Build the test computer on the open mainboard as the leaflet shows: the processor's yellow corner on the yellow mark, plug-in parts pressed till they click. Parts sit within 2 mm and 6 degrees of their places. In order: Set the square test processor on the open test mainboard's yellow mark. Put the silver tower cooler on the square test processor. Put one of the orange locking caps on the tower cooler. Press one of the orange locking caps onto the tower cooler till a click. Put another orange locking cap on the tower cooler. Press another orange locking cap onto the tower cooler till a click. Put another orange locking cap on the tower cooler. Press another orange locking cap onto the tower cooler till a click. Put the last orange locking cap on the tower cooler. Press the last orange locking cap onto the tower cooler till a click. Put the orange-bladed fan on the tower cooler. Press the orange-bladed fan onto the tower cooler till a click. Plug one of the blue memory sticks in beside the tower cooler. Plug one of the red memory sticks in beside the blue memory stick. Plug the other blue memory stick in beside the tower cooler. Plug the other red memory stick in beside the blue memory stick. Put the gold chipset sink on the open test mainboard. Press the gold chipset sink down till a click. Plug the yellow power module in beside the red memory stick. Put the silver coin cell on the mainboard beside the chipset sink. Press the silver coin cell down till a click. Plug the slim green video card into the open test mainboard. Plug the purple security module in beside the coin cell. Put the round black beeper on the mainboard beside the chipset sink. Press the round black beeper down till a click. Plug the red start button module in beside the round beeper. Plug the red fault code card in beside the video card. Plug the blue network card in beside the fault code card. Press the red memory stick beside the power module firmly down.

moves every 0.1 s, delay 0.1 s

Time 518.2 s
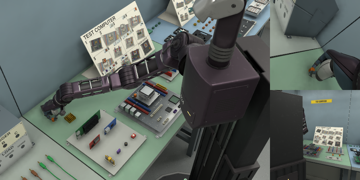C546 R406759455500600500401500515002t513529604i513550605m506536561r492534554l482533549e495704464

R526475486500486500500m500500497r500500498l501500498
R540473478500476500500r500500498
R548473473500470500500
R551474471500468499500m500500497r500500498l500500498
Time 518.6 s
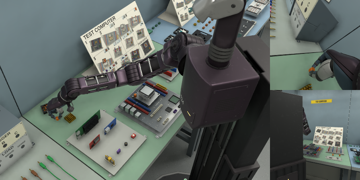C546 R415750449500600500400500495002t513529604i513550605m506536557r492534551l483533546e502706473

R545478474499473499500
R535483479499481499500
R522489486499489499500m500501498r500501498l500501499
R511495493500495499500
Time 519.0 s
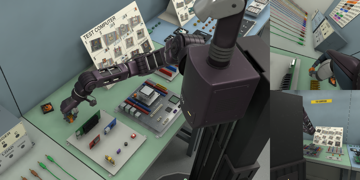C546 R433741439499600500409499459002t513529604i513551605m506536554r492534550l482533545e511704484

hold
hold
Rt502512496r499501499l500501499
hold
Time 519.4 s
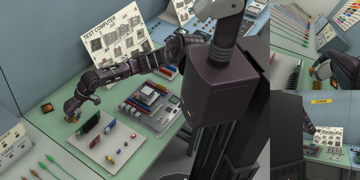C546 R436740438500600500411500455002t513529604i513551605m506537553r492534548l482534544e511704485

hold
B500500497
B499498489
B497496477
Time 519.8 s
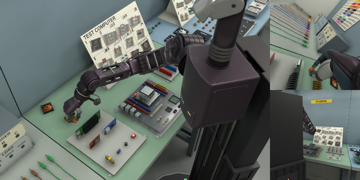C546 R436740438500600500410500456002t513529604i513550605m506537553r491535547l482535543e512704485

B495494464
B494492452
B493490443
B492489436
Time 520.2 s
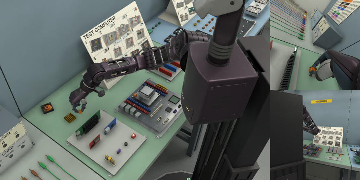C546 R441740454500600500406500465002t513529604i513550605m506537553r491535547l482535543e521704494

B491488430
B490487425
B490487423
B490487423
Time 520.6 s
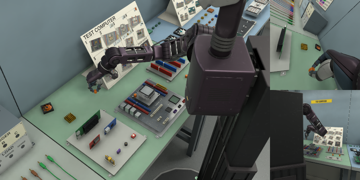C546 R457740485500600500401500485002t513529604i513550605m506537553r491535547l482535543e543704508

B491488426
B491488431
B492490439
B493491446
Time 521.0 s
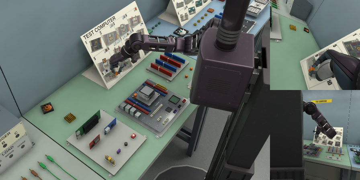C546 R481740515500600500400500508002t513529604i513550605m506537553r491535547l482535543e570704517

B495493456
B496494466
B498496479
B499498490
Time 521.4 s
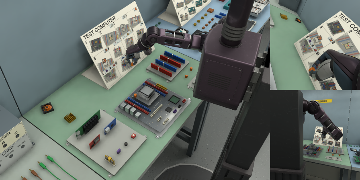C546 R499740530500600500402500521002t513529604i513550605m506537553r491535547l482535543e587704520

hold
hold
hold
hold
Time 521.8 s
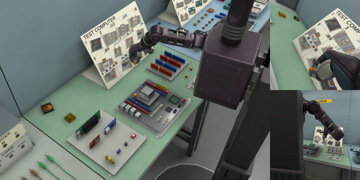C546 R501740532500600500403500523002t513529604i513550605m506537553r491535547l482535543e589704520

hold
R505501486500494500500
R511502470500487500500
R517503456500477500500
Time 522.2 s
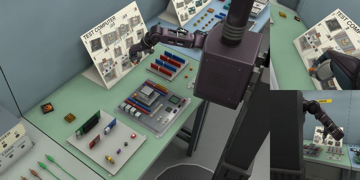C546 R501740530500600500402500520002t513529604i513550605m506537553r491535547l482535543e590704520

R520504449500470500500
R520505447500469500500
R519506450500471500500
R514511463499479500500
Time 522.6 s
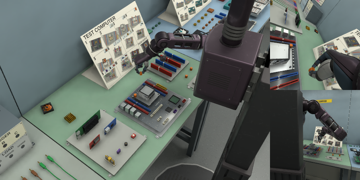C546 R509741511500600501401500483002t513529604i513550605m506537553r491535547l482535543e597702521

R508515479499488500500
R503512490
hold
hold
